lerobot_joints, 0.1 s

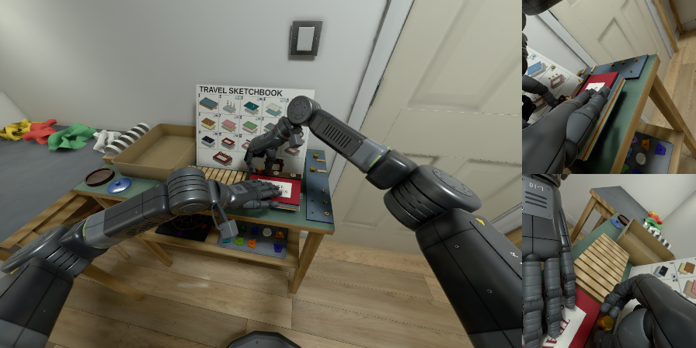R joints 94 11 -70 59 101 -72 -43, 601 43 878, 0 5 -100, 7 100 5, 24, tips 16 27 125, 24 67 125, 6 67 125, -10 41 66, -22 40 59. L joints 67 41 -57 126 54 -72 26, 453 56 832, 9 -8 -99, -67 73 -12, 30, tips 56 -104 75, 27 -143 97, 4 -154 102, -18 -145 98, -40 -123 85. Torso joints 171. Base. Head 4 33. Camera 172 7 1256, 73 6 -68, 7 -100 -1
{"right_j1.pos": 93.7, "right_j2.pos": 11.5, "right_j3.pos": -70.5, "right_j4.pos": 59.2, "right_j5.pos": 101.4, "right_j6.pos": -71.9, "right_j7.pos": -42.5, "right_grip.pos": 25, "right_thumb_x.pos": 15.6, "right_thumb_y.pos": 27.5, "right_thumb_z.pos": 124.7, "right_index_x.pos": 23.7, "right_index_y.pos": 66.8, "right_index_z.pos": 125.4, "right_middle_x.pos": 6.0, "right_middle_y.pos": 67.1, "right_middle_z.pos": 125.5, "right_ring_x.pos": -9.8, "right_ring_y.pos": 40.7, "right_ring_z.pos": 65.6, "right_little_x.pos": -21.8, "right_little_y.pos": 39.5, "right_little_z.pos": 59.0, "left_j1.pos": 66.6, "left_j2.pos": 40.9, "left_j3.pos": -56.7, "left_j4.pos": 126.0, "left_j5.pos": 54.5, "left_j6.pos": -72.4, "left_j7.pos": 26.2, "left_grip.pos": 31, "left_thumb_x.pos": 55.9, "left_thumb_y.pos": -103.5, "left_thumb_z.pos": 74.9, "left_index_x.pos": 27.1, "left_index_y.pos": -143.2, "left_index_z.pos": 96.5, "left_middle_x.pos": 4.3, "left_middle_y.pos": -153.5, "left_middle_z.pos": 101.7, "left_ring_x.pos": -18.0, "left_ring_y.pos": -145.0, "left_ring_z.pos": 97.6, "left_little_x.pos": -39.7, "left_little_y.pos": -122.7, "left_little_z.pos": 85.0, "t1.pos": 171.3, "forward.pos": 0.0, "left.pos": 0.0, "turn_left.pos": 0.0, "pan.pos": 3.9, "tilt.pos": 32.7}

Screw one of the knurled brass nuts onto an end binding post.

{"right_j1.pos": 93.8, "right_j2.pos": 11.2, "right_j3.pos": -70.4, "right_j4.pos": 58.5, "right_j5.pos": 101.5, "right_j6.pos": -72.1, "right_j7.pos": -43.0, "right_grip.pos": 21, "right_thumb_x.pos": 14.6, "right_thumb_y.pos": 30.5, "right_thumb_z.pos": 124.7, "right_index_x.pos": 23.7, "right_index_y.pos": 63.7, "right_index_z.pos": 125.4, "right_middle_x.pos": 6.0, "right_middle_y.pos": 64.1, "right_middle_z.pos": 125.5, "right_ring_x.pos": -9.8, "right_ring_y.pos": 40.8, "right_ring_z.pos": 65.8, "right_little_x.pos": -21.4, "right_little_y.pos": 39.7, "right_little_z.pos": 58.5, "left_j1.pos": 67.6, "left_j2.pos": 39.8, "left_j3.pos": -57.8, "left_j4.pos": 124.1, "left_j5.pos": 56.3, "left_j6.pos": -75.1, "left_j7.pos": 25.9, "left_grip.pos": 15, "left_thumb_x.pos": 56.0, "left_thumb_y.pos": -103.9, "left_thumb_z.pos": 75.2, "left_index_x.pos": 27.2, "left_index_y.pos": -143.2, "left_index_z.pos": 96.5, "left_middle_x.pos": 4.8, "left_middle_y.pos": -131.3, "left_middle_z.pos": 120.6, "left_ring_x.pos": -17.9, "left_ring_y.pos": -144.4, "left_ring_z.pos": 98.2, "left_little_x.pos": -40.0, "left_little_y.pos": -122.0, "left_little_z.pos": 85.6, "t1.pos": 170.6, "forward.pos": 0.0, "left.pos": -0.1, "turn_left.pos": 0.0, "pan.pos": 3.9, "tilt.pos": 32.7}
